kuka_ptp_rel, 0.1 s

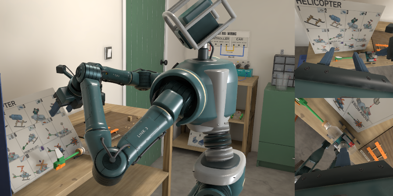R joints 81 -5 -71 74 -105 106 18, 451 90 1015, 2 0 -100, 84 -54 1, 0. L joints 25 58 8 133 -113 94 23, 436 311 1114, 69 -19 -70, -26 -97 1, 58. Torso joints 410. Base. Camera -267 1161 1423, 39 -89 -24, -91 -41 2

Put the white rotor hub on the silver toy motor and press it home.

R: PTP_REL {A1 -0.40, A2 0.14, A3 -0.31, A4 0.16, A5 -0.23, A6 -0.36, A7 0.00}
R: GRIP(0.1)
L: PTP_REL {A1 0.04, A2 0.00, A3 -0.06, A4 -0.04, A5 -0.01, A6 -0.01, A7 -0.01}
L: GRIP(58.9)
